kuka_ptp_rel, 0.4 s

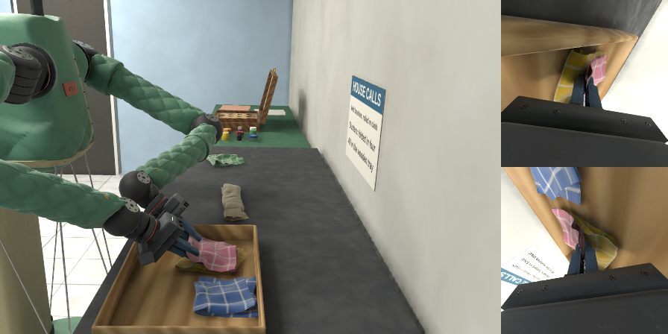R joints 63 91 -101 127 8 -16 -9, 582 -456 898, 72 35 -61, -64 -2 -77, 4. L joints 66 -7 -102 100 15 -95 17, 580 -372 896, 76 -14 -64, 64 2 77, 5. Torso joints 756. Base. Camera 720 -1458 1431, 0 96 -29, 100 0 2

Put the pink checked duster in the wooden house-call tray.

R: PTP_REL {A1 -0.07, A2 0.35, A3 0.11, A4 0.31, A5 0.55, A6 0.08, A7 -0.47}
R: GRIP(19.4)
L: PTP_REL {A1 -0.09, A2 -0.16, A3 0.10, A4 0.18, A5 0.05, A6 -0.54, A7 0.11}
L: GRIP(14.9)
